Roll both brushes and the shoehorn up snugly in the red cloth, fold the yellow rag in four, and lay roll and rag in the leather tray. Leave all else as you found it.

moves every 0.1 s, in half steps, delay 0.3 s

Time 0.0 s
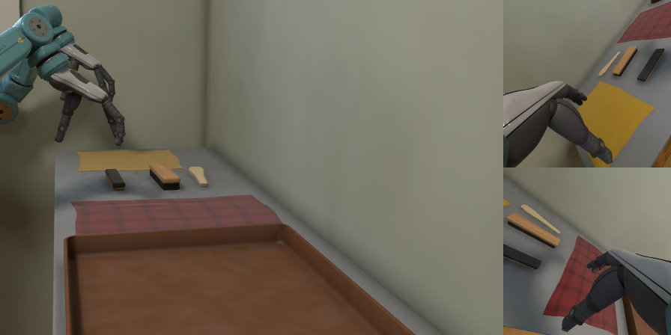C511 R424552563500600500600500502096t515488623i521606624m504606625e369530501 L396543667500600500400500498096t515512623i521394624m504394625e332551687

hold
R500494500 L500494500
R500482500e491498510 L500482500e494478509
R500466500e483490518 L498468500e486458513
R498454501e480478522 L498454501500500498500e484444514
R498446500e484470521 L498446500e492438515
R500448500500500498500e485466517 L500448500e495440511
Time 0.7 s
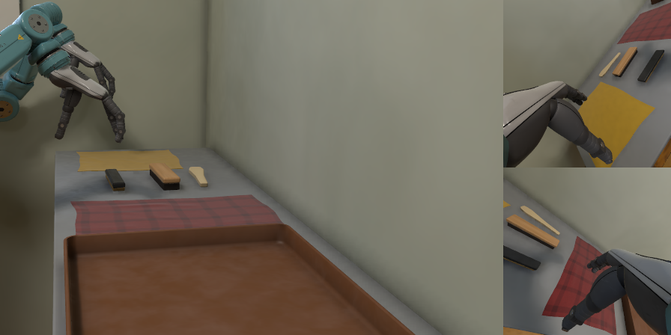C511 R424548563500600500600500502096t515488623i521606624m504606625e368528503 L396539667500600500400500498096t515512623i521394624m504394625e332546688

R500500500500500500500e500500500 L500500500
hold
hold
L500500500
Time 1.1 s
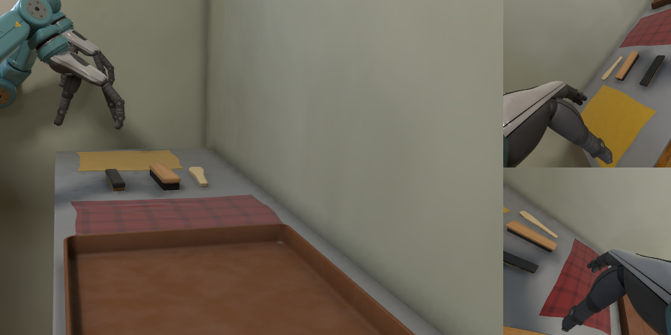C511 R424543563499600500600501502096t515488623i521606624m504606625e366526506 L396534667501600500400501498096t515512623i521394624m504394625e331540689

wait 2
B502498501
B506493503
B512486506
R503502497 B519478509
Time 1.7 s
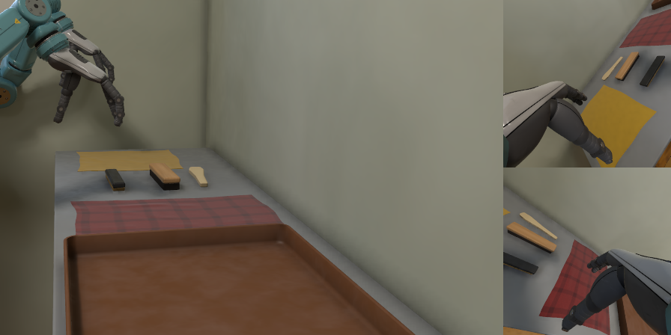C511 R424542563500600500600500502096t515488623i521606624m504606625e366525505 L396533667501600500400501498096t515512623i521394624m504394625e331540689

B525472512
B531466515
B535461517
B539457519
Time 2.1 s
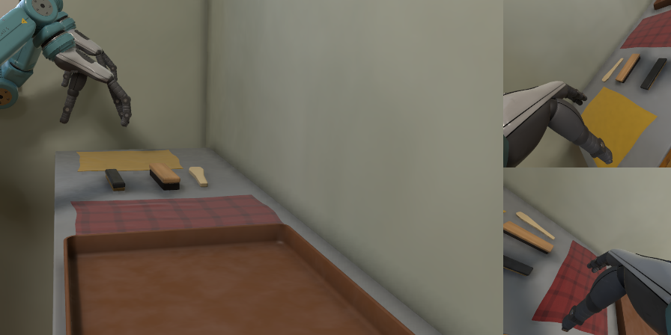C511 R430542560500600500600500504096t515488623i521606624m504606625e376525499 L400533663501600500400501496096t515512623i521394624m504394625e336540682

B542454520
B544451522
B546450523
B546449523
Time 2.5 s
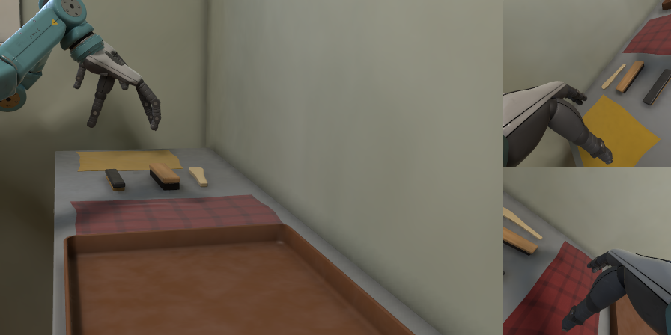C511 R448542550500600500600500510096t515488623i521606624m504606625e398525486 L412533652501600500400501490096t515512623i521394624m504394625e347540667

B546450522
B544451521
B542454520
B539457519
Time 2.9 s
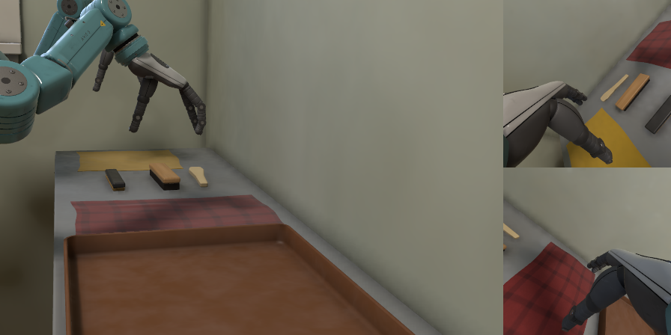C511 R471542540500600500599500517096t515488623i521606624m504606625e425525473 L428534639501600500401501483096t515512623i521394624m504394625e362540650

B535461517
B530466515
B525472513
B520479510
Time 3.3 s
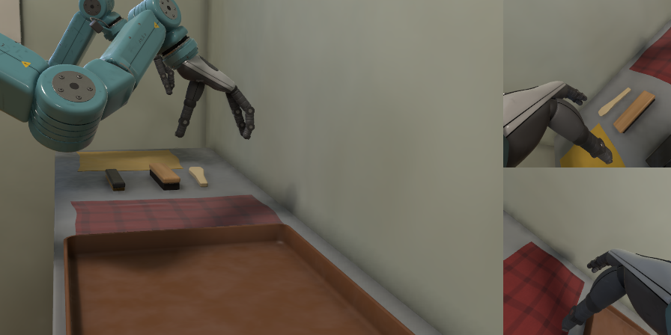C511 R492542533500600500597500523096t515488623i521606624m504606625e449525463 L443534629501600500403501478096t515512623i521394624m504394625e376540636

B513485507
B507492503
hold
hold
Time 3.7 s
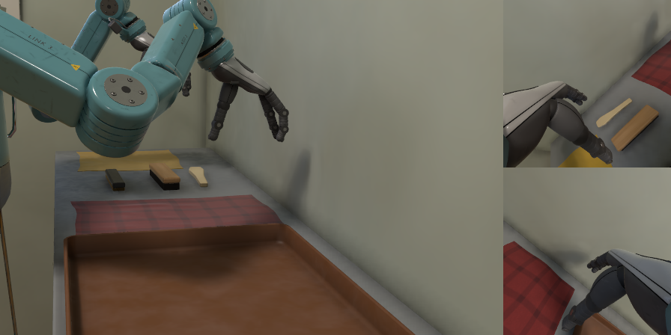C511 R504542529500600500597500526096t515488623i521606624m504606625e462525459 L452534623501600501403501474096t515512623i521394624m504394625e384540629

hold
hold
hold
R500502500 L500502500
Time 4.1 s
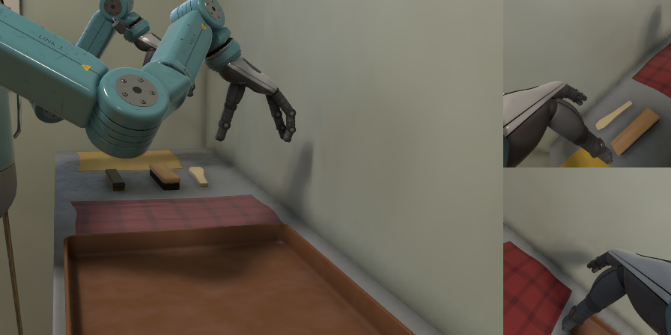C511 R505542529500600500596500526096t515488623i521606624m504606625e463525458 L453534623501600500403501474096t515512623i521394624m504394625e384540629

Re496496499 Le495496497
Re493490496 Le487492495
R500500500e489484495 Le482486491
Re485482494 Le476484490
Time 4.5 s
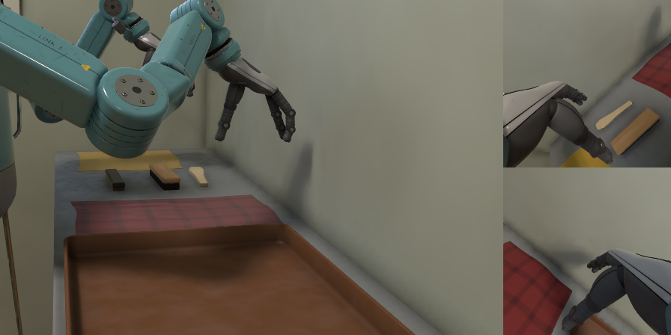C511 R505542529500600500596500526096t515488623i521606624m504606625e463525458 L453534623501600500403501474096t515512623i521394624m504394625e384540628

Re483478494 L500502500e472480487
Re481474493 Le470478486
Re481472495 Le471474484
Re481472495 Le471472484
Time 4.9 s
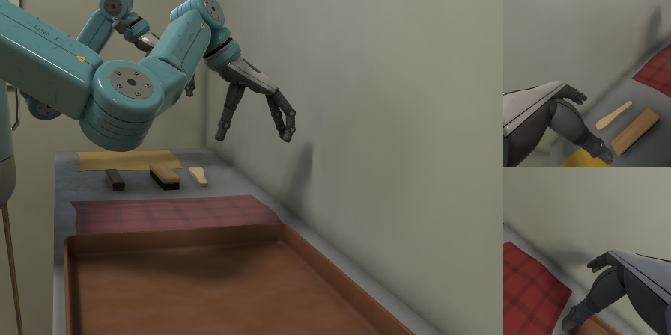C511 R505542529500600500596500526096t515488623i521606624m504606625e460521457 L453534623501600500404501474096t515512623i521394624m504394625e380536626

Re481472495 Le473472485
Re483472496 Le475472485
R500500500e484474498 L500500500e478474488
Re488478499 Le482478489
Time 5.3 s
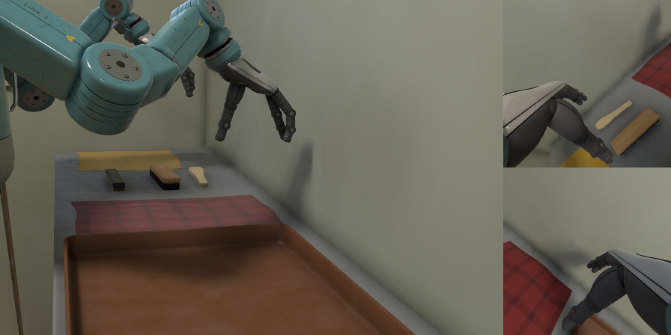C511 R505542529500600500596500526096t515488623i521606624m504606625e456515456 L453534623501600500403501474096t515512623i521394624m504394625e374531623

Re490482499 L500500500e488482491
R500498500 L500498500e491488494
L500498500e495492497
hold
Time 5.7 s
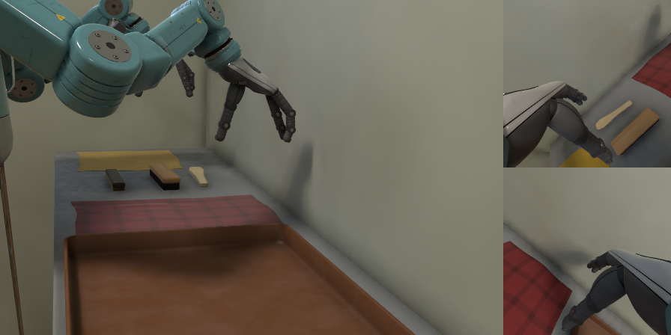C511 R505542529500600500596500526096t515488623i521606624m504606625e453510456 L453534623501600500403501474096t515512623i521394624m504394625e370526621

hold
R500500500
hold
hold
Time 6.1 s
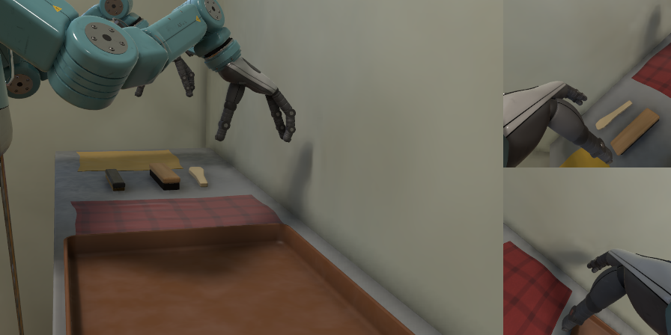C511 R505542529500600500596500526096t515488623i521606624m504606625e453509456 L453534623501600500403501474096t515512623i521394624m504394625e369525620

R469506469500484500500t500502501i500498501m500497500 L470530482500498500500t500498501i500502501m500503500
R437514441500468500500t500508501i500492501m500492500 L441562464500496500500t500492501i500508501m500508500
R418518424500460500500t500511501i500489501m500488500 L425578454t500489501i500511501m500512500
R418518426500458500500t500512500i500487500m500488500 L427578455500496498500t500488500i500513500m500512500
R422522426500458500500t500512500i500489500m500488500 L432584460500496500500t500488500i500511500m500512500
R422524426500460500500t500512500i500488500m500488500 L435586463500496500500t500488500i500512500m500512500
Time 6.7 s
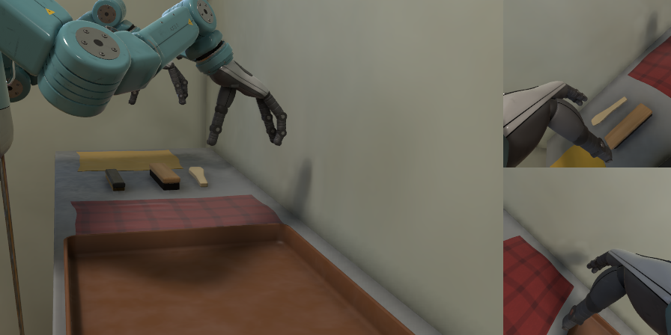C511 R497544521500600500592500540093t515493624i521600626m504601625e448512441 L446542618501600500404501472093t515507624i521400626m504399625e356529615

R420524426500460500500t500514500i500488500m500488500e451466391 L444592467500496500500t500487500i500512500m500512500
R420526426500460502500t500513500i500488500m500488500 L455592472500496500500t500495500i500502500m500501500
R423532429500460502500t500503500i500499500m500499500 L475562483t501484499i500508500m500504500
R425538431500460502500t501513499i500492499m500495499 L491524494t500498500i500503500m500504500
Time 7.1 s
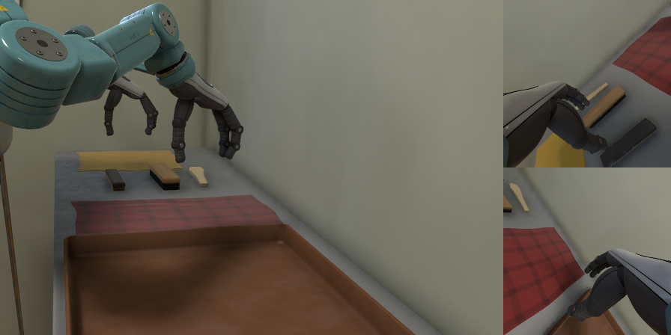C511 R480549506501600500576499565064t515507624i521585626m504586625e438509418 L432559610502600501405502470063t515493624i521415626m504414625e336531604

R432550435500458502500t500501500i500496500m500496500 Lt500493499i500507499m500504499
R442558444500462500500t500503500m500495500 Lt501482496i500514497m500510498
R465540466500476500500t500502500i500498500m500499500 Lt499502500i500499500m500501500
R486516488t501516497i500490498m500496499 Lm500500501
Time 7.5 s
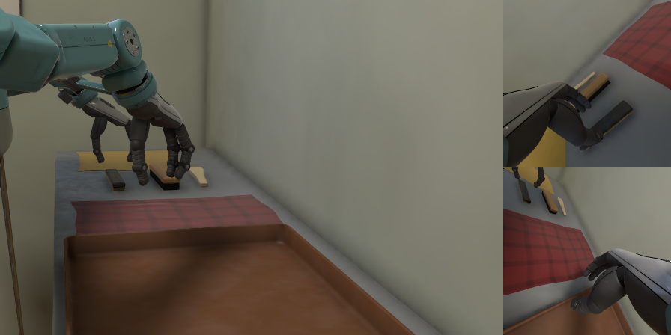C511 R464556491501600500555499584044t516519624i521576625m504579625e427498400 L427570607502600501405502468046t516482624i521422626m504419625e331531600

Rt500502500i500498500m500499500 Lt499512502
Rt499496500i500503500
hold
L500522502500498500500
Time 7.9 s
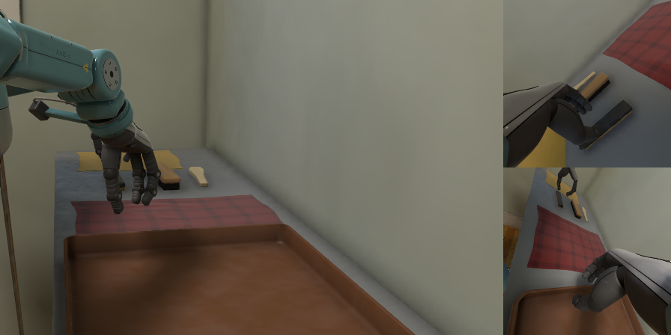C511 R458562485501600501542499591030t516527623i521569624m504574625e425495397 L427570607501600501405501468043t515481624i521423625m504422625e331531600

L498560501
L496576501500498500500
L498560500
L500534500
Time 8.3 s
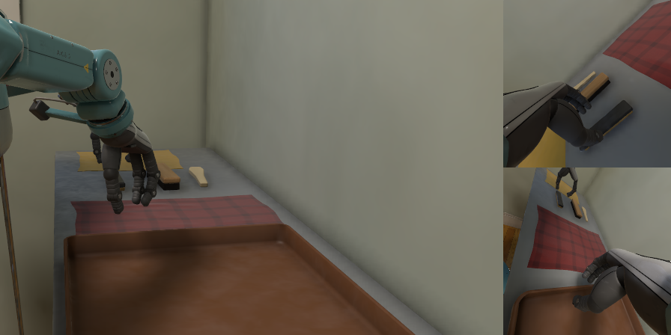C511 R458562485501600500542499591040t515520624i521574625m504574625e425495397 L427573607501600501405501468048t515484624i521422625m504422625e331532598

hold
hold
hold
L498502501t501494500i500505500m500505500
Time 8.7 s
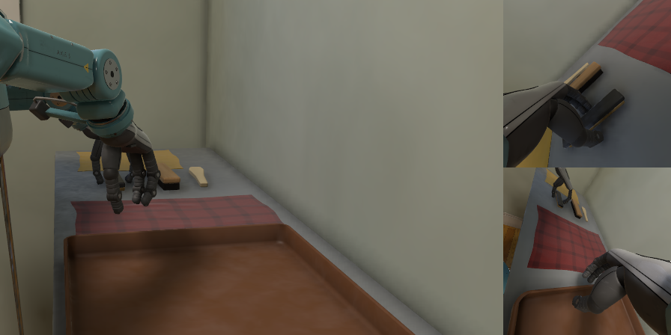C511 R458562485501600501542499591041t515519624i521575625m504574625e425495397 L427582607502600501406502467049t515485624i521422625m504422625e331532596

L498494501
L498492501i500505500m500505500
L500494500t500496500i500505500m500505500
Lt500496500i500505500m500505500
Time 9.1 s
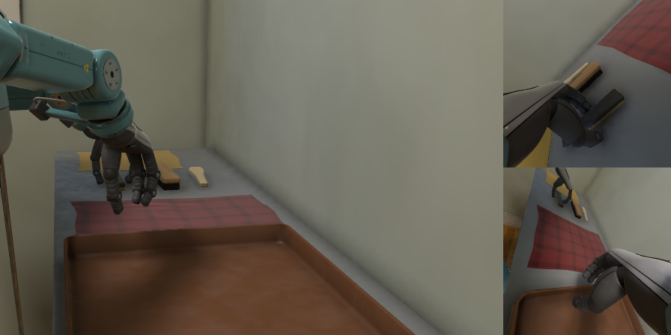C511 R458562485501600501542499591041t515519624i521575625m504574625e425495397 L427582607501600500406501467045t515484624i521424625m504424625e331532596

Li500505500m500505500
Lt500496500i500505500m500505500
Lt500496500i500505500m500505500
Li500505500m500505500
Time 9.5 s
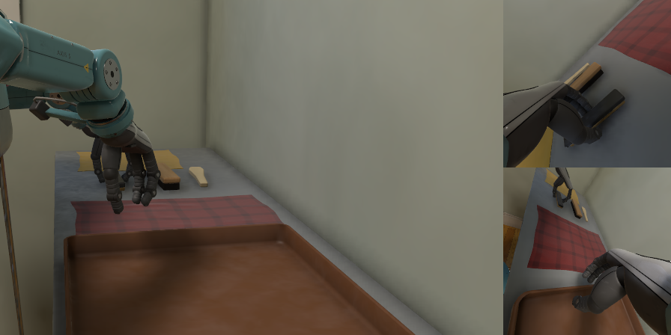C511 R458562485501600501542499591041t515519624i521575625m504574625e425495397 L427581607501600501406501467033t515478624i521430625m504430625e330532596

Lt500496500i500505500m500506500
Lt500496499i500502499m500501499
Lt501488497i500506498m500503498
L500500500t501481494i500510496m500504497
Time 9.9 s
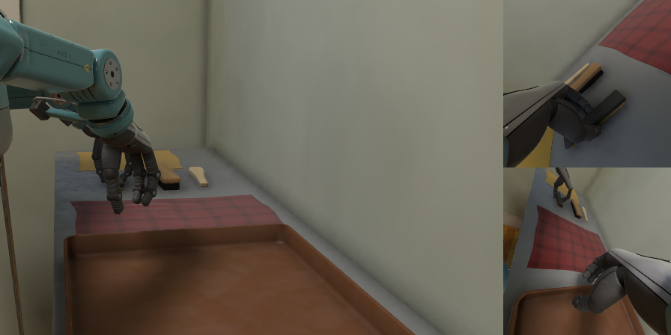C511 R458562485501600500542499591041t515519624i521575625m504574625e425495397 L427581607501600501406502467026t516476624i521435626m504435626e330532596

L500496500t501481494i499512496m500506497
L500474500t501481495i499513496m500507498
L500456500
L500464500
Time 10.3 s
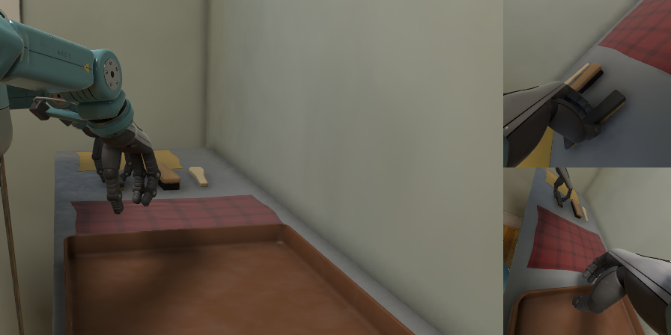C511 R458562485501600500542499591041t515519624i521575625m504574625e425495397 L427581607501600501406502467023t515473624i521436625m504435625e330532596

hold
hold
hold
L519480468
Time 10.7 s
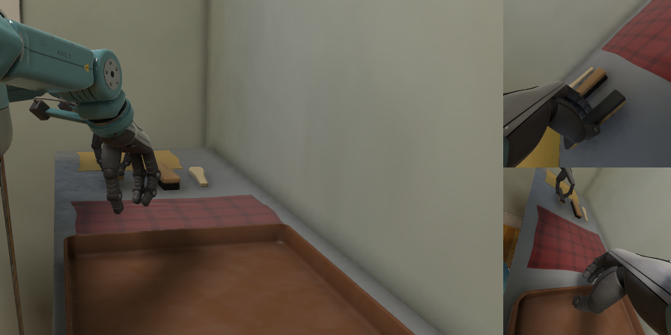C511 R458562485501600500542499591041t515519624i521575625m504574625e425495397 L427575607501600501406502467023t515473624i521436625m504436625e330532598

L537462435500502500500
L549464413500504500500
L550478408500504500500
L553488404500504500500
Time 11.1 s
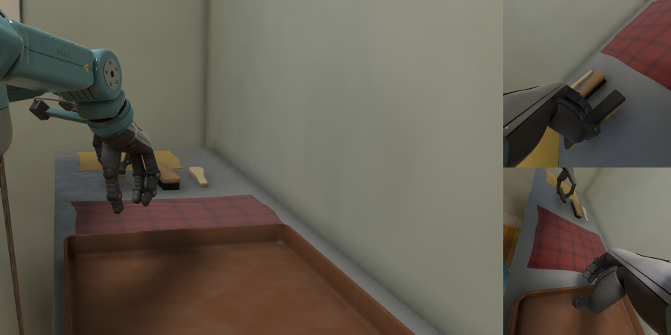C511 R458562485501600500542499591041t515519624i521575625m504574625e425495397 L430571601502600501405502468023t515473624i521436625m504436625e335534595

L555492405500504500500e567518474
L554498402498504500500e571510504
L553502404498504500500e579504516
L553506404e584500511
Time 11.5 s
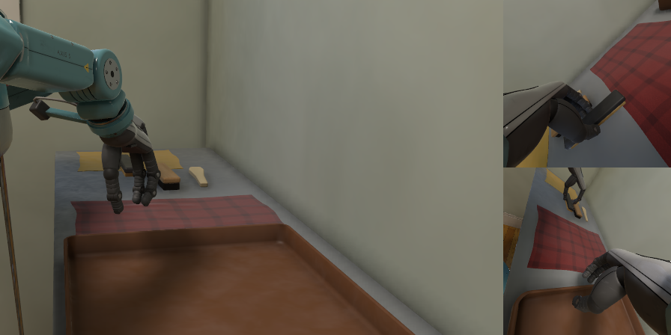C511 R458562485501600500542499591041t515519624i521575625m504574625e425495397 L441568581501600501405502470023t515473624i521436625m504436625e348540586

L553508404500504500500e589496506
L551514404e591492500
L550520408498504500500e589488492
L548534415e569490470
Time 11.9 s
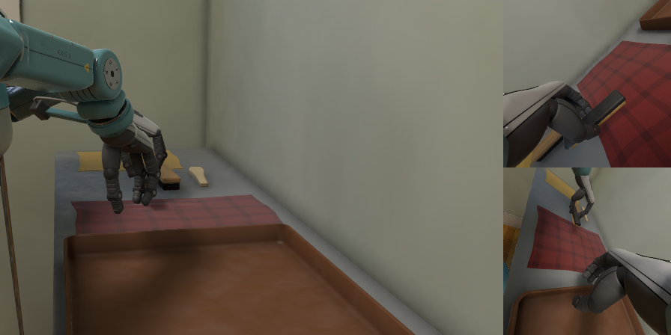C511 R458562485501600500542499591041t515519624i521575625m504574625e425495397 L452569561501600501404502472023t515473624i521436625m504436625e365540588

L541546426e545494454
L524544454e520498464
L508534484t501486496i500509497m500505498e504500484
L498522500500500500500t500495499i500503499m500502499
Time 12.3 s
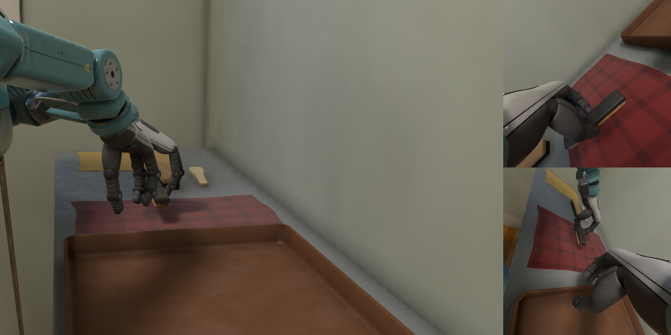C511 R458562485501600500542499591041t515519624i521575625m504574625e425495397 L462576543501600500403501474023t515473624i521436625m504436625e380538582

L498510500t500501500i500499500m500499500
Lt500501500i500499500
L500500500t500502500i500498500m500498500
Lt500502500i500498500m500497500
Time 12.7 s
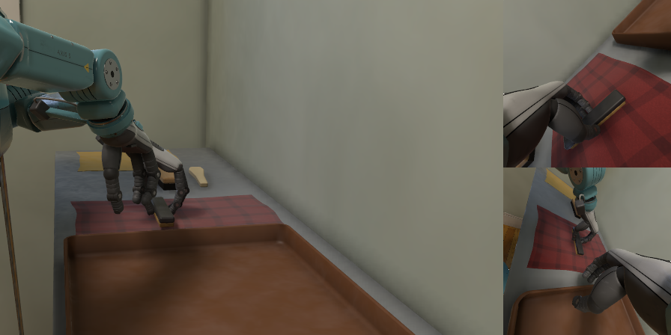C511 R458562485501600500542499591041t515519624i521575625m504574625e425495397 L463581541501600501403502474025t515475624i521435625m504435625e381538580

Lt500505500i500494500m500493500
Lt500507500i500491500m500491500
Lt500505500
hold
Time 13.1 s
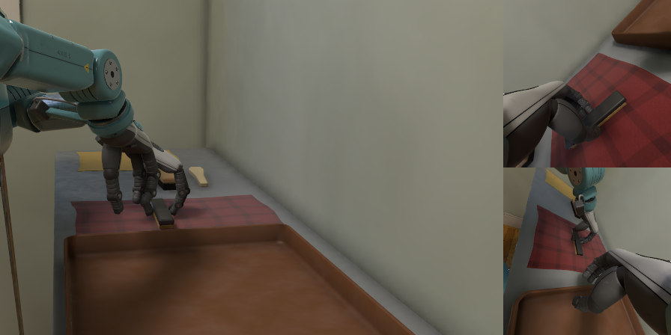C511 R458562485501600500542499591041t515519624i521575625m504574625e425495397 L463581541502600500403502474033t515478624i521431625m504430626e381538580

L500494500
L500472500
L500450508t500503500i500497500m500497500
L496444540t500508500i500492500m500492500
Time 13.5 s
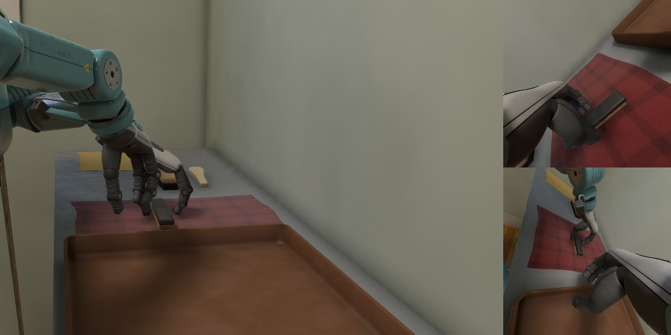C511 R458562485501600500542499591041t515519624i521575625m504574625e425495397 L463580541501600500403502474043t515482624i521425625m504424626e381538580

L491452574500498500500t500508500i500492500m500492500
L488466596500496500500
L487476602e475492572
L488482604500496500500e475486576
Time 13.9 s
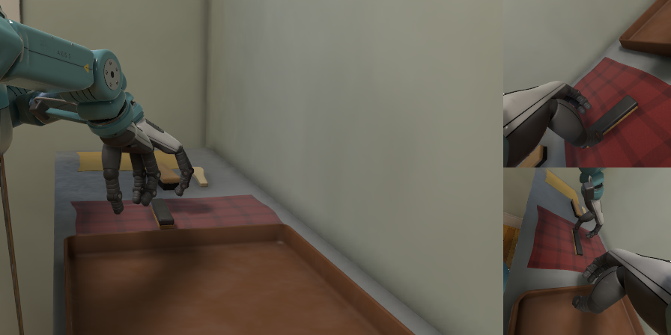C511 R458562485501600501542499591041t515519624i521575625m504574625e425495397 L462570549502600500404502474055t515488624i521418625m504418626e380538585

L488484604
L488488606500496500500
L486492606
L488494604502496500500
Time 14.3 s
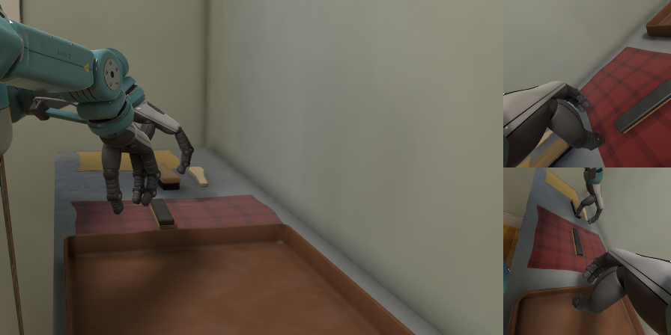C511 R458562485501600501542499591041t515519624i521575625m504574625e425495397 L460566570502600500404502471059t515490624i521416625m504416626e374535600

L488496604
L488500606500496500500
L488506606
L487522600500496500500e467468549
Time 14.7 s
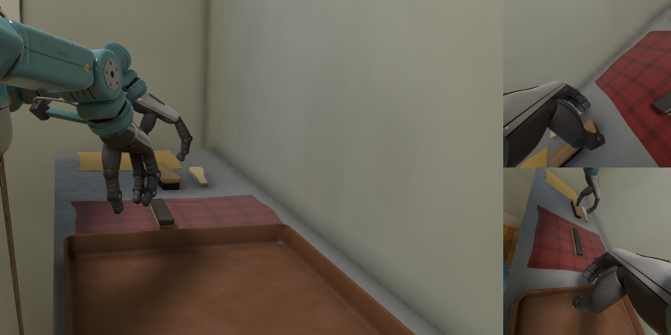C511 R458562485501600501542499591041t515519624i521575625m504574625e425495397 L457564592502600501405502469059t515490624i521416625m504416626e367530613

L489530586e472472536
L494522550
L498508516
hold
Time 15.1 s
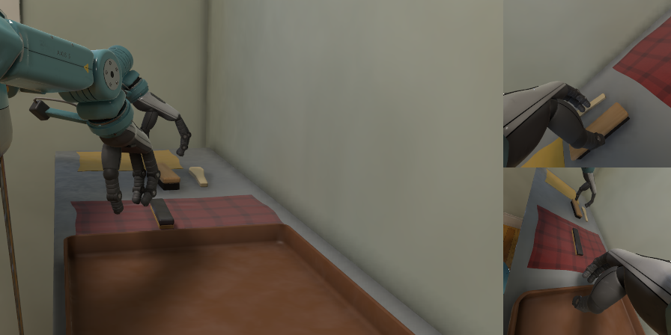C511 R458562485501600500542499591041t515519624i521575625m504574625e425495397 L454568614502600500406502467059t515490624i521416625m504416626e360524623

hold
L500504500
L498526500500498500500
L495546497500496500500t500496500i500503500m500503500
